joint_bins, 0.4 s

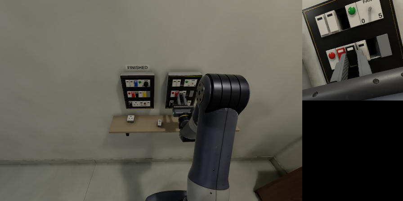R joints 6 38 119 -6 -85 2, 573 -33 1030, 95 0 31, 0 -100 0, 21. Torso joints 423. Base. Camera 26 152 1459, 77 -1 -64, -2 -100 0

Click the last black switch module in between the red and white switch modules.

128 129 126 128 130 128 27 128 128 128 128
